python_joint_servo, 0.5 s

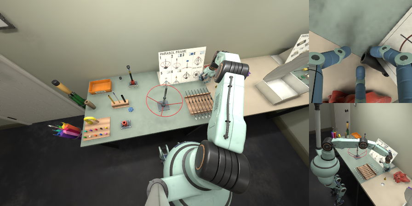R joints 32 73 43 6 57 -39, 572 -365 26, 4 0 -100, 100 7 4, 38, tips 0 -27 147, 23 14 147, -23 13 146. Torso joints 283. Base. Camera 35 198 774, 45 -8 -89, -18 -98 0
arm.servo_j([0.550, 1.265, 0.742, 0.106, 0.989, -0.673])
arm.gripper.move(0.038)
arm.move_thumb(0.000, -0.027, 0.147)
arm.move_index(0.023, 0.014, 0.147)
arm.move_middle(-0.023, 0.013, 0.146)
torso.move(0.283)
base.move(0.000, 0.000, 0.000)

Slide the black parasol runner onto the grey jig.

arm.servo_j([0.549, 1.282, 0.728, 0.105, 0.985, -0.671])
arm.move_thumb(0.000, -0.026, 0.147)
arm.move_index(0.023, 0.014, 0.146)
